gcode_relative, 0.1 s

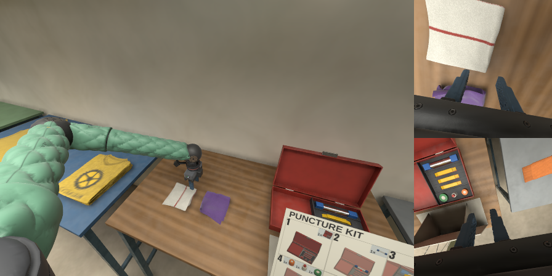R 627 -561 357, 0 0 -100, -4 -100 0, 26. L 653 296 74, 0 0 -100, 100 -3 0, 49. Base. Camera 138 30 757, 77 29 -56, 35 -94 0

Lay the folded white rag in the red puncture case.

T1 G91 G1 X0.0 Y0.3 Z0.1
T2 G91 G1 X-2.7 Y14.2 Z-0.2
